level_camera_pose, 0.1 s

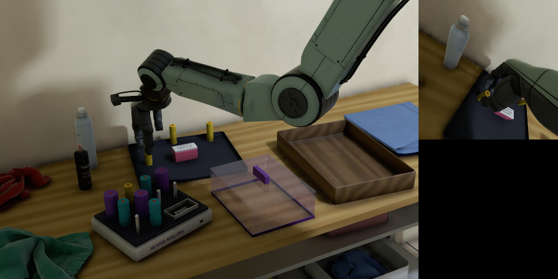R -175 631 1273, 0 100 0, -30 0 95, 21, tips 20 36 149, 31 75 151, 8 77 150, -13 48 80. Base. Camera 691, -1 44 90, 100 3 0
R456658568500600500470500595021t500500500i500500500m500500500r500500500 B500500500

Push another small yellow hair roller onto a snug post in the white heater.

R456660568500600500470500595013t500504500i500493499m500495500
